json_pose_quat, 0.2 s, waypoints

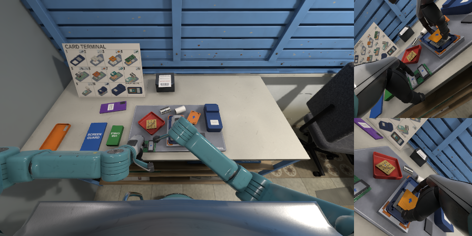R 419 3 67, 1 1 -100, 100 2 1, 34, tips 15 13 124, 15 80 125, 7 43 68. L 327 152 57, 1 0 -100, -100 -5 -1, 38, tips 15 -10 124, 15 -82 126, 6 -43 74. Base. Head 0 54. Camera 120 1 599, 58 0 -81, 0 -100 0
{"right": {"position": [0.419, 0.003, 0.067], "rotation": [0.000, -0.701, -0.713, -0.005], "gripper": 0.034, "thumb": [0.015, 0.013, 0.124], "index": [0.015, 0.080, 0.125], "middle": [0.007, 0.043, 0.068]}, "left": {"position": [0.327, 0.152, 0.057], "rotation": [0.003, -0.724, 0.690, -0.004], "gripper": 0.038, "thumb": [0.015, -0.010, 0.124], "index": [0.015, -0.082, 0.126], "middle": [0.006, -0.043, 0.074]}, "base": [0.000, 0.000, 0.000], "head": [0.001, 0.949]}

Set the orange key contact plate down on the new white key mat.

{"right": {"position": [0.419, 0.005, 0.060], "rotation": [0.001, -0.700, -0.714, -0.008], "gripper": 0.020, "thumb": [0.015, 0.017, 0.124], "index": [0.015, 0.076, 0.125]}, "left": {"position": [0.327, 0.151, 0.058], "thumb": [0.015, -0.011, 0.124]}}
